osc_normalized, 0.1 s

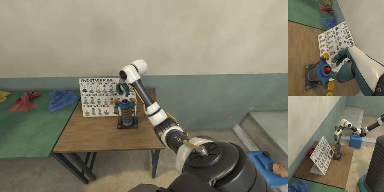R 554 -343 288, 0 0 -100, 97 24 0, 26, tips 15 26 125, 23 67 125, 6 67 125, -10 40 66, -22 39 60. Base. Head -42 41. Camera 56 -61 756, 57 -50 -65, -67 -75 0

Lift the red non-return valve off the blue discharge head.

[-0.004, 0.001, -0.068, -0.003, -0.007, 0.009, 0.46, 0.000, 0.000, 0.000, 0.000, 0.000, 0.000, 0.000, 0.000, 0.000, 0.000, 0.000, 0.000, 0.000, 0.000, 0.000, 0.000, 0.000, 0.000, 0.000, 0.000]
